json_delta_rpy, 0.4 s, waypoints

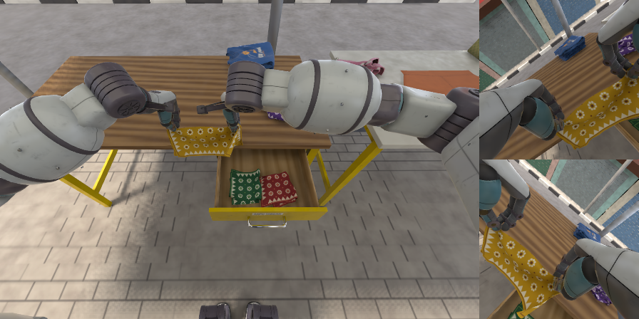R 644 21 947, 1 -4 -100, 98 18 0, 0, tips 24 51 151, 31 70 155, 6 67 153. L 643 224 948, 1 1 -100, -100 6 -1, 0, tips 22 -54 150, 29 -70 154, 6 -65 152. Base. Head 0 56. Camera 196 0 1408, 56 0 -83, 0 -100 0

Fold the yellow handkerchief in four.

{"right": {"position": {"x": -14.2, "y": 0.4, "z": -30.1}, "rotation": {"roll": -0.7, "pitch": 0.3, "yaw": 1.4}, "thumb": {"thumb_x": 0.8, "thumb_y": 20.6, "thumb_z": -8.7}, "index": {"index_x": -1.8, "index_y": -16.2, "index_z": -6.6}, "middle": {"middle_x": 0.7, "middle_y": -4.4, "middle_z": -2.7}}, "left": {"position": {"x": -14.1, "y": -0.1, "z": -30.4}, "rotation": {"roll": 0.2, "pitch": 0.2, "yaw": 3.1}, "thumb": {"thumb_x": 2.4, "thumb_y": -17.8, "thumb_z": -7.7}, "index": {"index_x": 0.4, "index_y": 14.1, "index_z": -5.6}, "middle": {"middle_x": -0.3, "middle_y": 3.2, "middle_z": -2.0}}, "base": {"forward": -0.1, "left": 0.0, "turn_left": 0.0}, "head": {"pan": 0.0, "tilt": -0.7}}
